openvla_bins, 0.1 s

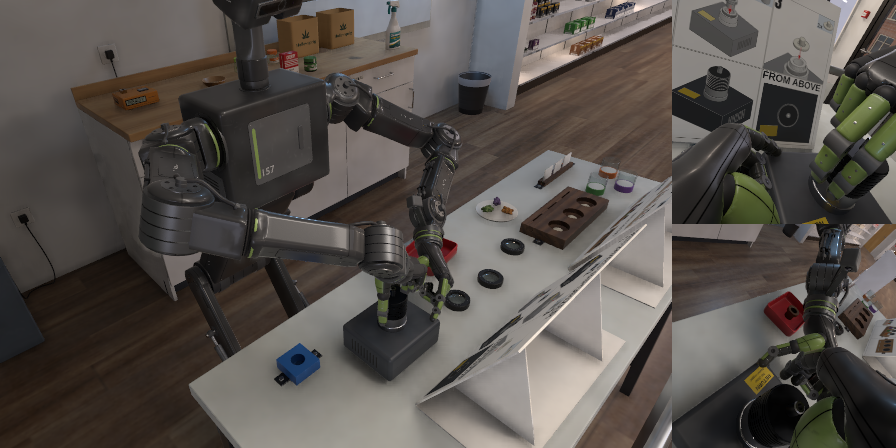R 107 145 888, 3 83 55, 45 -51 73, 87, tips 12 -5 124, 24 96 125, 6 99 125, -10 41 61, -22 40 55. L 156 160 948, -60 78 -20, -69 -37 63, 67, tips 17 10 121, 15 -101 125, 6 -43 74, -10 -40 66, -21 -39 60. Base. Camera 734, -3 -84 -55

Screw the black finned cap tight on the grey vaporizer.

128 128 128 128 128 128 223 128 128 128 128 128 128 128 128 128 128 129 130 127 129 128 128 128 128 128 128 128 118 128 123 129 128 132 129 128 128 126 128 128 126 128 128 126 128 128 128
